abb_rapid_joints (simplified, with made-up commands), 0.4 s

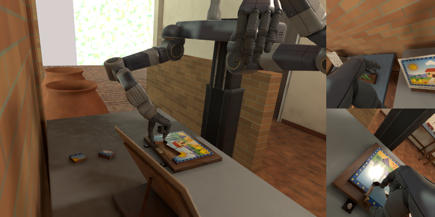R joints 10 71 -99 82 108 -88 -105, 302 7 50, 0 0 -100, -100 7 0, 26, tips 15 18 124, 14 73 126, 6 45 63, -10 42 56, -22 41 51. L joints 81 103 -43 98 81 -110 44, 402 411 443, 0 0 -100, -87 -50 0, 96, tips 15 12 123, 21 -106 124, 4 -106 125, -13 -107 122, -28 -104 102. Torso joints 581. Base. Camera 829 689 475, -59 -74 -32, -79 61 6
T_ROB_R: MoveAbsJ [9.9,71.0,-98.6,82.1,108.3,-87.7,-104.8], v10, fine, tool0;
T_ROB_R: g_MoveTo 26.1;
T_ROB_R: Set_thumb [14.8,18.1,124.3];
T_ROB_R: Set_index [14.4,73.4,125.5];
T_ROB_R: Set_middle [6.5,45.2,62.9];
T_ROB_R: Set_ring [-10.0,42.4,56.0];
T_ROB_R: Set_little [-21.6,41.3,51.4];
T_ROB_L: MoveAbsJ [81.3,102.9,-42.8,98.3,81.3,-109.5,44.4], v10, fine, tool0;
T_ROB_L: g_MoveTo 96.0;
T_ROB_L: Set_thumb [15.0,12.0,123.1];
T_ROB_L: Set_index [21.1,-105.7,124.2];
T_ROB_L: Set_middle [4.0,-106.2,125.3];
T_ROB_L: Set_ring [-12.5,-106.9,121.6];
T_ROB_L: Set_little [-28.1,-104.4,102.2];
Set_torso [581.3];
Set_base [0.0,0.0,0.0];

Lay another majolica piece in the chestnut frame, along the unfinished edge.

T_ROB_R: MoveAbsJ [9.8,71.6,-100.7,86.9,102.6,-83.4,-99.9], v50, fine, tool0;
T_ROB_R: g_MoveTo 11.0;
T_ROB_R: Set_thumb [15.9,34.3,121.5];
T_ROB_R: Set_index [16.3,58.2,122.5];
T_ROB_R: Set_middle [6.5,44.5,62.7];
T_ROB_R: Set_ring [-10.1,42.7,55.7];
T_ROB_R: Set_little [-21.2,41.3,51.4];
Set_base [-0.1,0.2,0.0];
